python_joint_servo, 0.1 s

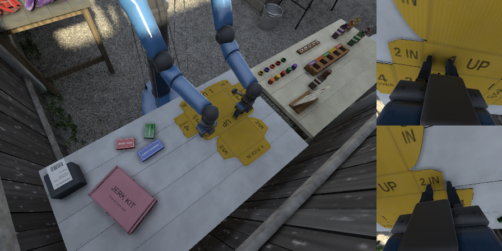R joints -8 32 56 4 -87 9, 609 -122 34, 1 7 -100, -1 -100 -7, 36. L joints -8 34 49 0 -83 8, 614 136 15, 0 0 -100, -1 -100 0, 36. Torso joints 710. Base. Camera 827 -466 893, -32 31 -90, 57 82 8
right.servo_j([-0.146, 0.550, 0.981, 0.069, -1.519, 0.150])
right.gripper.move(0.036)
left.servo_j([-0.146, 0.591, 0.851, 0.001, -1.443, 0.139])
left.gripper.move(0.036)
torso.move(0.710)
base.move(0.000, 0.000, 0.000)

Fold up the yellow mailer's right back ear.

right.servo_j([-0.145, 0.573, 0.935, 0.069, -1.500, 0.148])
left.servo_j([-0.145, 0.605, 0.787, 0.005, -1.397, 0.136])
torso.move(0.709)
